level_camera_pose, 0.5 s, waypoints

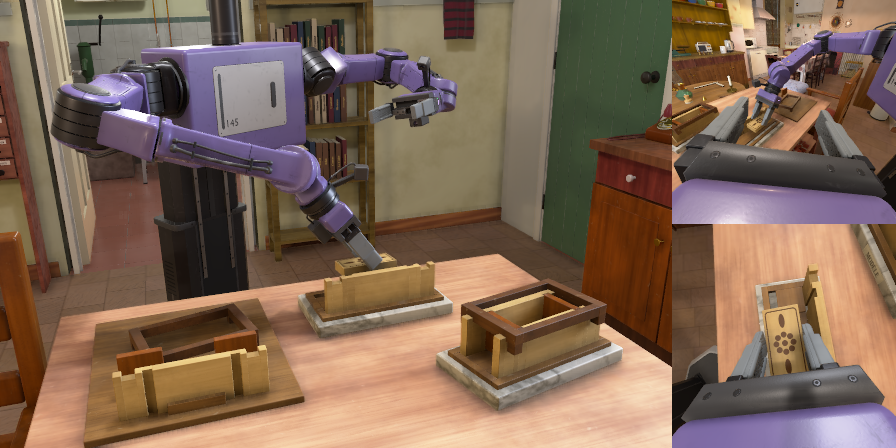R 43 411 1035, 58 81 13, 33 -9 -94, 50. L 119 199 1310, -59 7 -81, -79 16 59, 94. Base. Camera 1311, -1 32 95, 100 3 0
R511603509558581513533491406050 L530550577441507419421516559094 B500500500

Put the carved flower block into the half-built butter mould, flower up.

R513611509558580512532491406040 L529550577
